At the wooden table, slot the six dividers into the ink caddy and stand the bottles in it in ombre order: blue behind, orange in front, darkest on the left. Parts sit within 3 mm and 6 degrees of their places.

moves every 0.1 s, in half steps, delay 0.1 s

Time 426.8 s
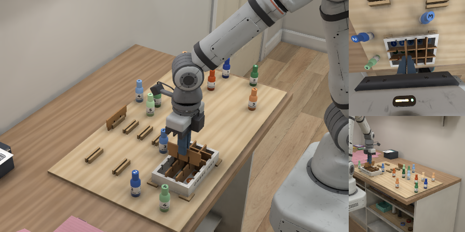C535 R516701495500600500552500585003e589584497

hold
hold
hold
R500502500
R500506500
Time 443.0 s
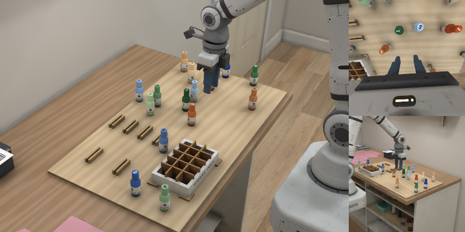C535 R540697571500600500552500585036e596584520

R536500611
R536502611
R537502609
R535502608500498500500
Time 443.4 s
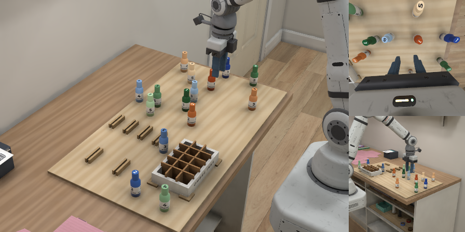C535 R548697594500600500552500585036e595588532

R535502608
R533502604
R530502592
R523508567
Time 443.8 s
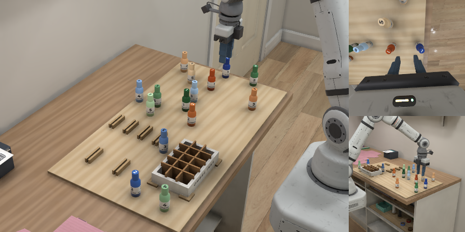C535 R555697616500600499552501586036e594594545

R514512540
R506508519
hold
hold
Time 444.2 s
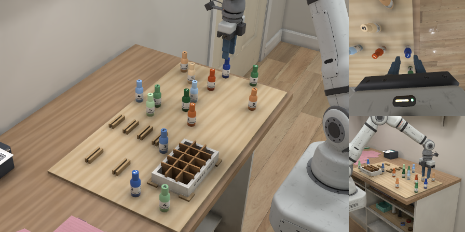C535 R557699622500600500552500586036e594597549

hold
hold
R500514502
R497530506
R499536506
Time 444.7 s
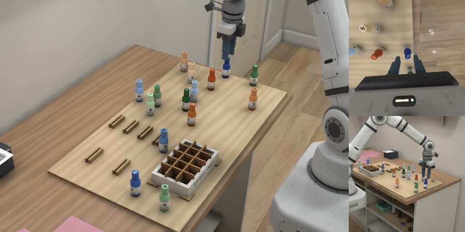C535 R557702622500600500552500586036e593598550

R500530502
R500516498
R500506498
hold
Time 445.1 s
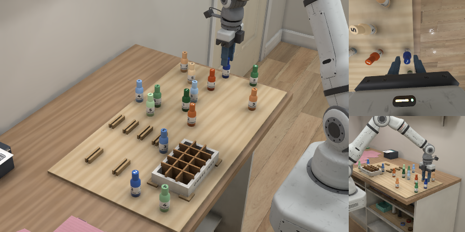C535 R557706623500600500552500586036e593599552

R500500500500500500464
hold
hold
hold
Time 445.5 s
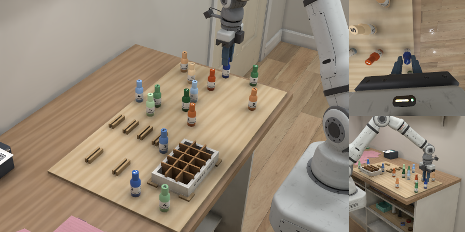C535 R557706623500600500552500586017e593599552

hold
hold
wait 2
R500476500
R500452498
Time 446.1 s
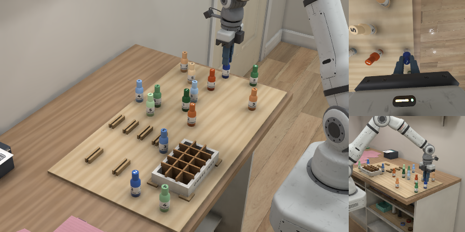C535 R557705623500600500552500586015e593599551

R495424487
R489410473
R478418445
R470440420
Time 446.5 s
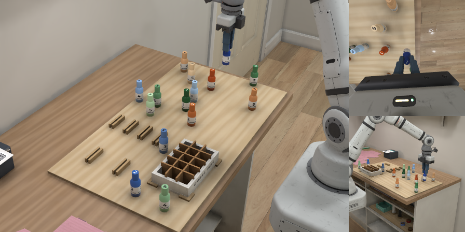C535 R554688616500600500552500586015e596592542

R462468405
R461488397
R459496395
R459498395
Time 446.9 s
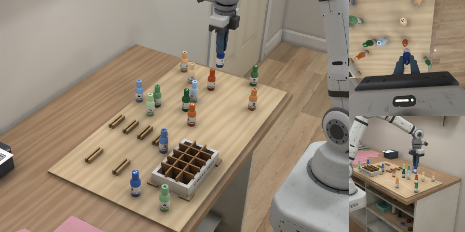C535 R546684595500600500552500586015e597586528

R459500395
R457500395
R457498395
R459498395
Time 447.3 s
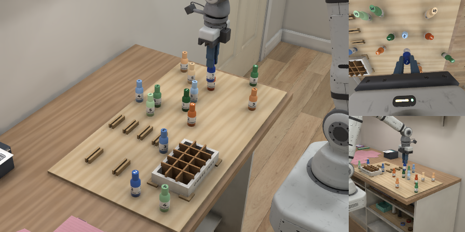C535 R537683572500600500552500586015e599583517

R459500395
R457500395
R457500395
R457500395
